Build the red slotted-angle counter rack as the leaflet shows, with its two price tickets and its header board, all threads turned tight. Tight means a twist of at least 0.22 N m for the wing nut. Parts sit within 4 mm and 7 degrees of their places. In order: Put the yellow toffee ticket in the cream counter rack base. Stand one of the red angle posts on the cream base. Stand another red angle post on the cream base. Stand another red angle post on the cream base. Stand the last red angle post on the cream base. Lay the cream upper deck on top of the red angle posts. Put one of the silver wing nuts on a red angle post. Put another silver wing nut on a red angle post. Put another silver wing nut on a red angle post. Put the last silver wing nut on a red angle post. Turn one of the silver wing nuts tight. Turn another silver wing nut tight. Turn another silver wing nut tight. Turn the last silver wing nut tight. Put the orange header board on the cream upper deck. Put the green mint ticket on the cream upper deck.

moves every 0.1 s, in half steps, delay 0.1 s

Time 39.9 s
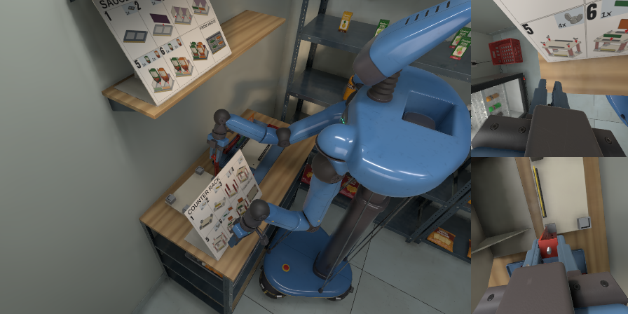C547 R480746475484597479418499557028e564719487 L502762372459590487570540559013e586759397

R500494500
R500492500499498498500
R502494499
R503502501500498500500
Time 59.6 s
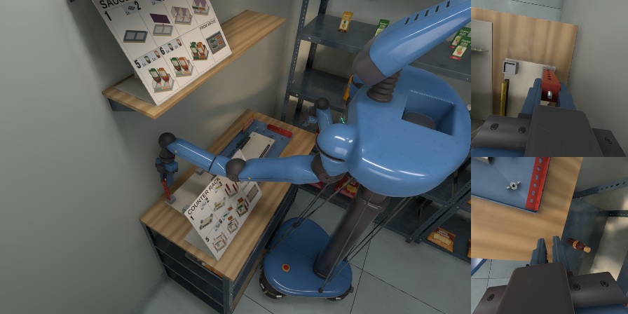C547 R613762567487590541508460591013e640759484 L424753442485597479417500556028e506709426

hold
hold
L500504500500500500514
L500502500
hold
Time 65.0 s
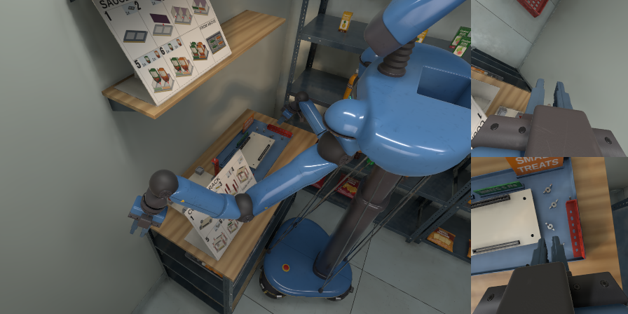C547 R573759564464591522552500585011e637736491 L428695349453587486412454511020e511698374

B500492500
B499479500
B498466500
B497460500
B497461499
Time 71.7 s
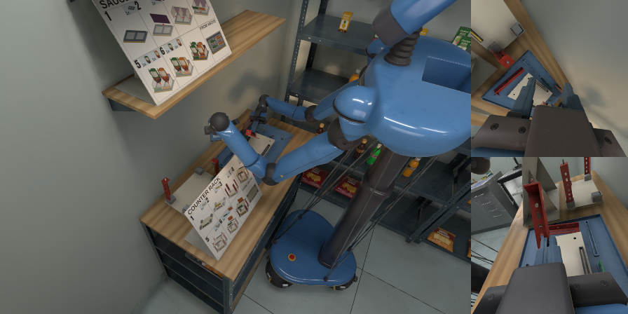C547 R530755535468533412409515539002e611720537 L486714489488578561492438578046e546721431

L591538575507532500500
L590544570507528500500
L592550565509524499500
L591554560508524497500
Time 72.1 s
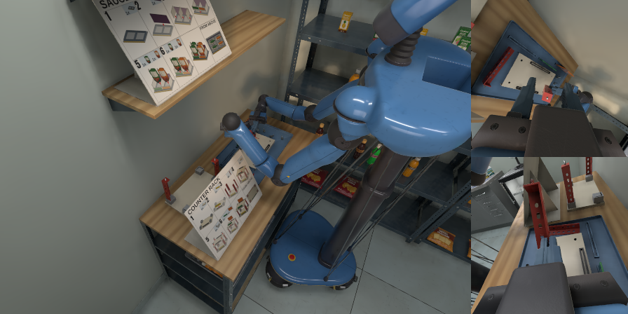C547 R530755535467534412409515539002e611720537 L506724504502575566508434575046e558727433

R500498500498500501500 L586550549506522498500
L583544540506520498500
L569534529506516498500
L550524518504510500500
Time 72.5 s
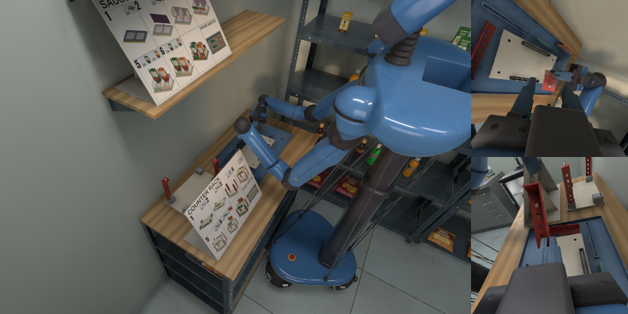C547 R530755535467533411409514539002e611720538 L522733512512572568518431570046e569731431

L526512507502506499500
L508504502
L500500500500500500500
hold
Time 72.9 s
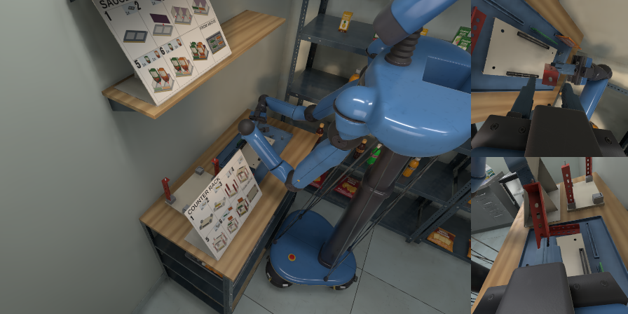C547 R530755535467533411409514539002e611720538 L524734513513572568519431569046e571732431

L501502502
L501510509
L503518519
L505524526
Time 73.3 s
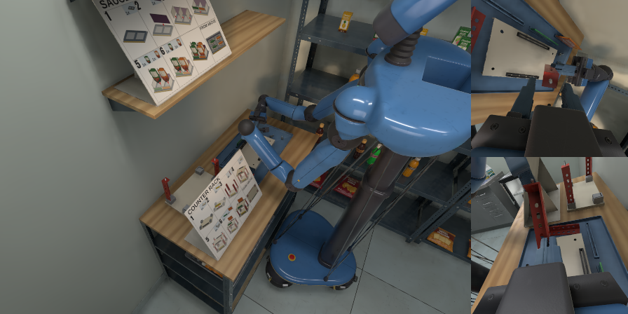C547 R530754535467533411409514539002e611720538 L524736515513572568519431570046e572732431

L506528527
L504522521
L503514515
L503508508
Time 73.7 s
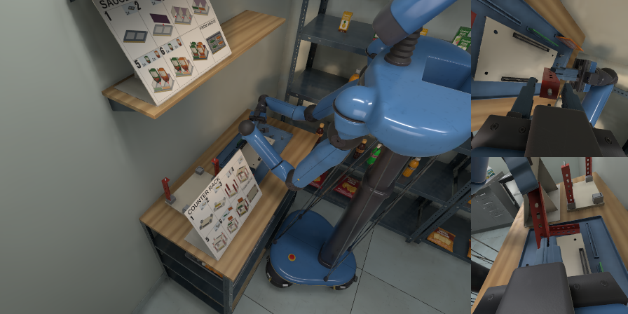C547 R530755535467533411409514539002e611720538 L525741520513572568519431570046e572732432

hold
hold
L499498498500500500460
L500498500500500500460
L500500500500500500460
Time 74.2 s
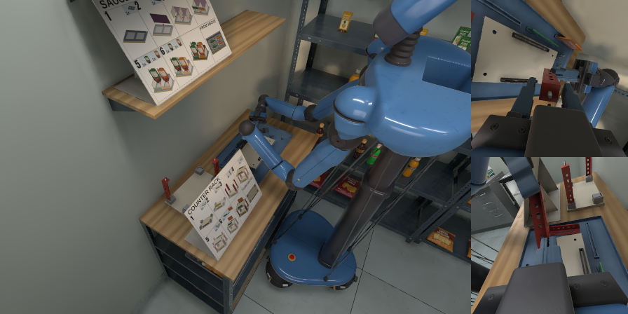C547 R530755535467533411409514539002e611720538 L525741521513572568519431570045e572732432

L502500499501500502462
hold
L502498499500500500500
hold
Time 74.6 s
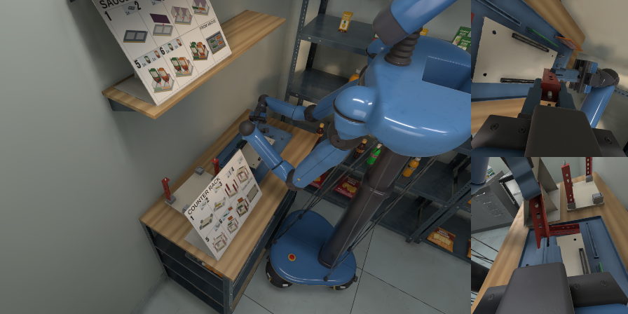C547 R530755535467533411409514539002e611720537 L525742521512572569519430569028e573732432

hold
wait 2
R500500500500500500511
hold
hold
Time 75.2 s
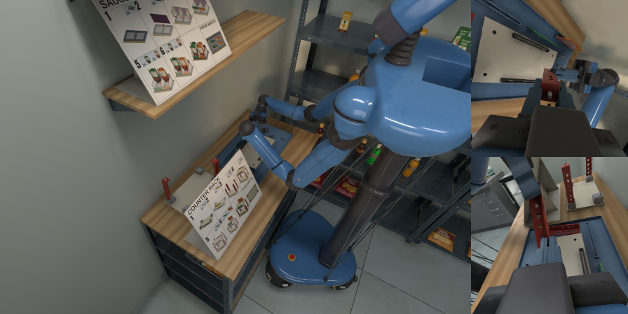C547 R530755535467533411409514539013e610720538 L525742521512572568519431570028e573732432

L500498500
hold
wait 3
R503496505
R507492515
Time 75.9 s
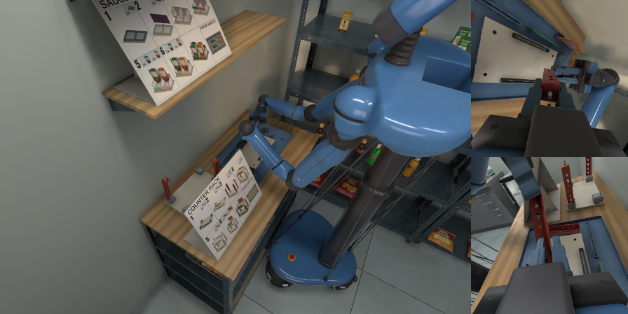C547 R530755535467533411409514539013e611720538 L525742521512572568519431570028e573732432

R512490526502502499500
R518492531503504498500
R527496535508508495500
R537502536513512491500 L498498497
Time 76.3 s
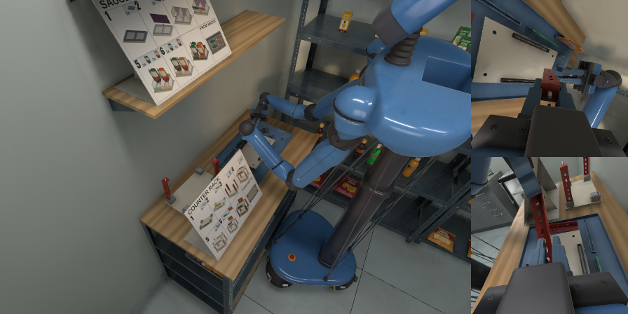C547 R533753541466535413410515541013e613721539 L525742521512572568519431570028e573732432

R550508537521518489500 L480494487496494500500
R560514538529526486500 L458488475491488501500
R572518542534532483500 L434480459487484501500
R581520548537536481500 L413476446482478502500
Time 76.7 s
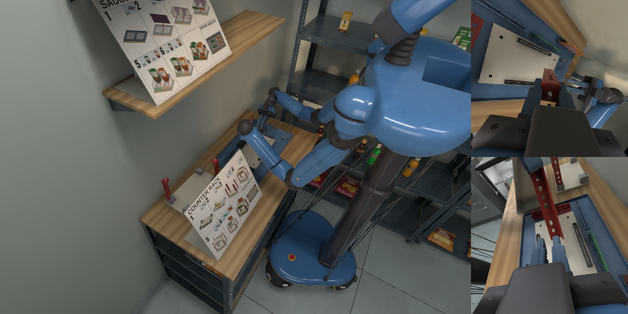C547 R545755550457554428420514558013e627729532 L519740517508575565515434574028e568730433

R588520553541540479500 L401474438478472502500
R596522557541542476500 L393472433477470501500
R602522563543544475500 L391472430477468501500
R606520565546546475500 L391470430477466501500
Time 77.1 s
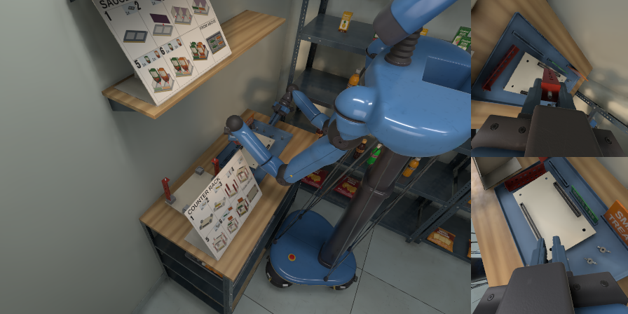C547 R568760564451581469448501585013e641735519 L493734501494586550496449586028e556725436

R610518565548546474500 L394470428478464500500
R610518565548546474500 L398474423477462498500
R605514561545542474500 L407484415477460498500
R599508555541538476500 L418494405477460498500
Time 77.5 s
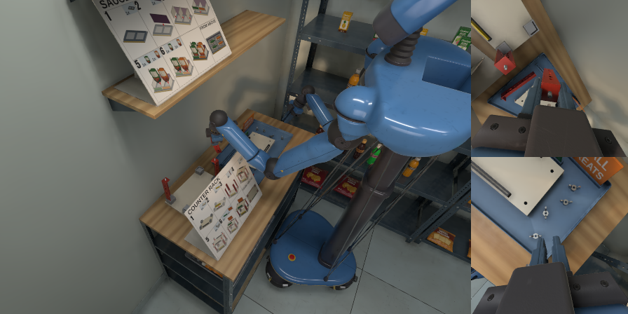C547 R592764578465592515477476594013e651736504 L471729484484594531471465589028e542716437

R583506544533530481500 L432508394477458498500
R560504530525522487500 L444518386476458496500
R531502516513512491500 L454526380476458496500
L457528378475458497500
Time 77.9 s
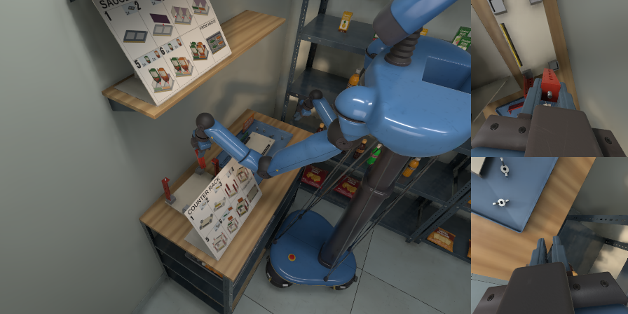C547 R605764584478591536490461592013e655736497 L459732463480597512446479582028e536713432

R499500503502500499500 L457530378475460497500
L460528383476462496500
L467528397479468497500
L476528418482474497500
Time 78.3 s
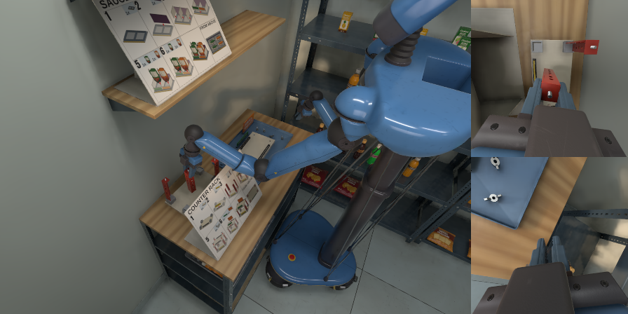C547 R605764585479590537490460591013e655736497 L450738437483598488424494565028e532711427

L485526448487482499500
L492520472493492500500
L497512488
L501504497498500501500
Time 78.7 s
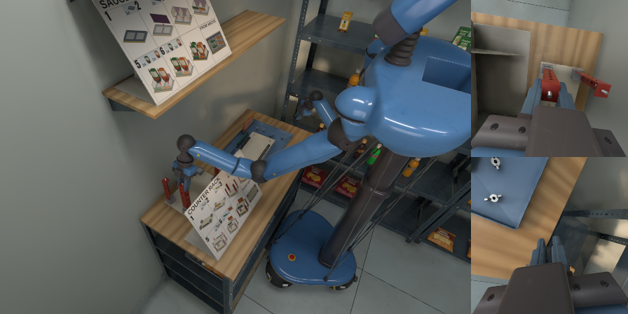C547 R605764585479590537490460591013e655736497 L447743427486597479417500556028e531710425

hold
R502500499
hold
hold
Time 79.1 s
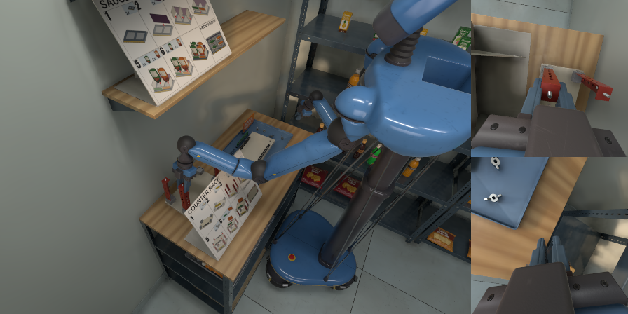C547 R605764585479590537490460591013e655736497 L447744427485597479417500556028e531710425

L502498499
L503500498
L502504496
L501506497
L500508500
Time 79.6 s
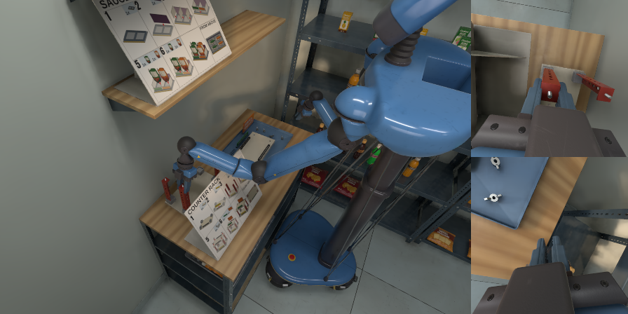C547 R605764585479590537490460591013e655736497 L447745426485597479417500556028e531710425

L500508500
L503508501
L503508501
L502512499
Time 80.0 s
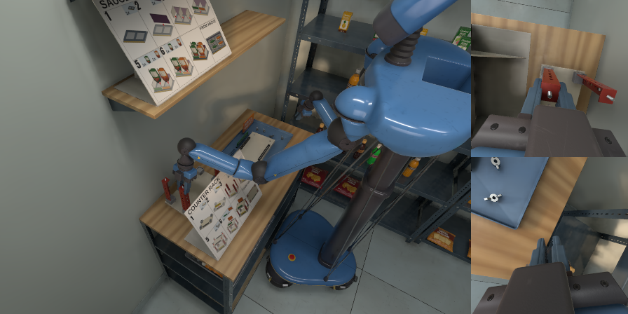C547 R605764585479590537490460591013e655736497 L447746426485596478417500556028e532711425

L502516499
L500520500501502497500
L499500498501500497500
hold
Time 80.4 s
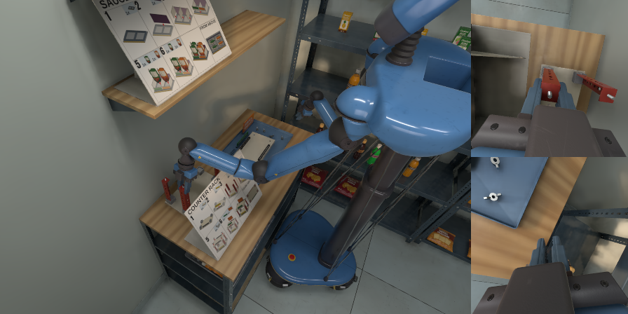C547 R606765585479590537490460591013e655736497 L448746427485596478418500557028e532711425

hold
L500500500
hold
hold
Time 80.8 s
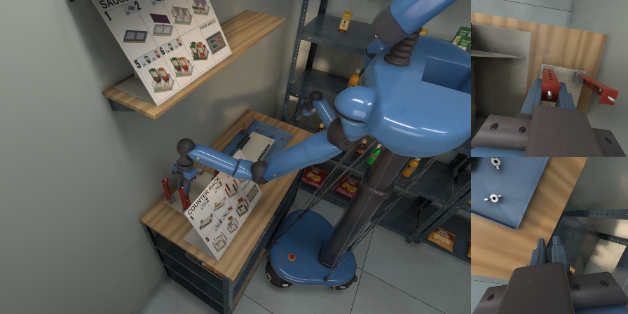C547 R605764585479590537490460591013e655736497 L447747426486597479417500556028e531711425

L502494499
L499492498
L500492500
hold
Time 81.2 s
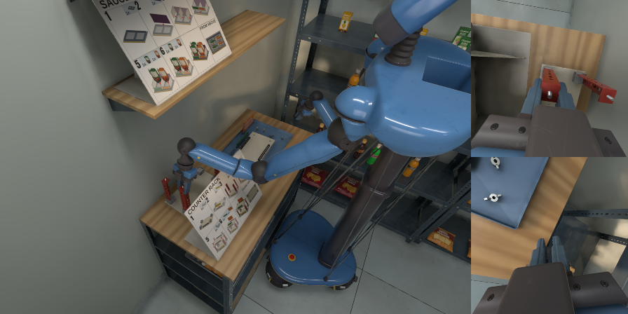C547 R605764585479590537490460591013e655736497 L447745426486597478417500556028e531710425

L502498503
L502504503
L501508502
L502508499
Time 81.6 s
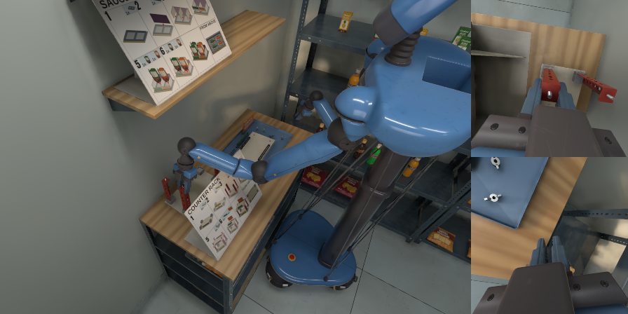C547 R605764585479590537490460591013e655736497 L447747426486597478417500556028e532711425

L502510499
L500510500
L500508500
L500508500
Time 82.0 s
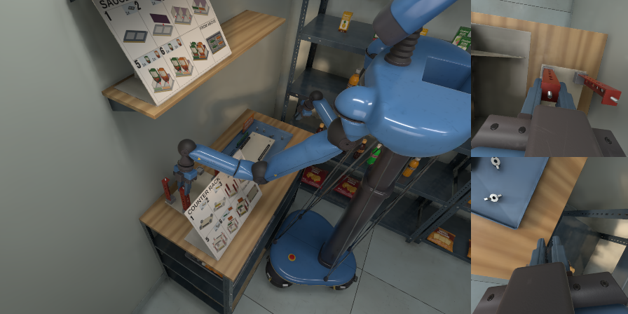C547 R605764585479590537490460591013e655736497 L447749426486597478417501556028e532711425

L503508501
L503508501
L500508500
L500508500
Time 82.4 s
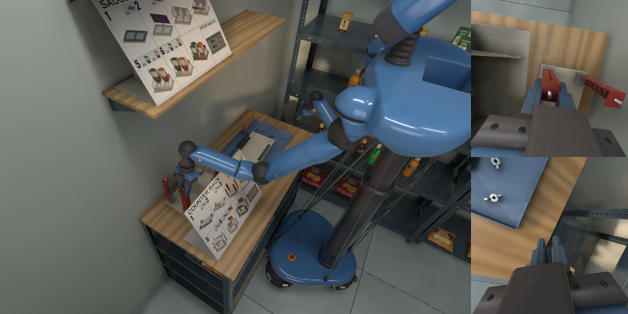C547 R605764585479590537490460591013e655736497 L448751426486597478417500556028e533712425

L500508500
L501508502
L501508502
L503508501
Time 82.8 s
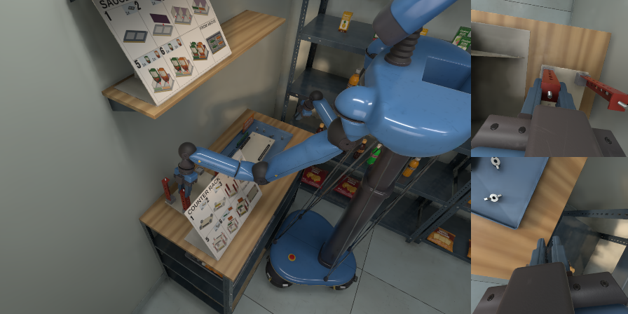C547 R605764585479590537490460591013e655736497 L447753426486596478417500556028e533712425

L502508499
hold
L500508500
hold
